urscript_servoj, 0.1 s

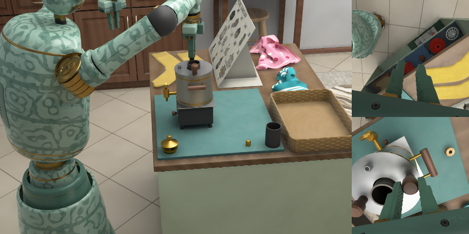R joints 140 21 -117 84 155 -100 117, 554 -116 272, 0 1 -100, 56 83 1, 25. L joints 118 73 -79 123 162 -139 36, 402 330 257, -1 0 -100, 95 32 -1, 19. Torso joints 214. Base. Camera -177 -1683 1024, 33 79 -51, 91 -41 -4
servoj([2.4385, 0.3741, -2.0338, 1.4606, 2.7075, -1.7448, 2.0420]) # right
rq_move(198) # right
servoj([2.0651, 1.2718, -1.3727, 2.1511, 2.8232, -2.4310, 0.6223]) # left
rq_move(211) # left
set_torso([0.214])
set_base([0.000, 0.000, 0.0000])

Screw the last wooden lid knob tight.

servoj([2.4338, 0.3794, -2.0319, 1.4624, 2.7063, -1.7363, 2.3066]) # right
rq_move(163) # right
servoj([2.0588, 1.2720, -1.3718, 2.1516, 2.8164, -2.4265, 0.6181]) # left
set_torso([0.215])
set_base([0.000, 0.000, 0.0001])
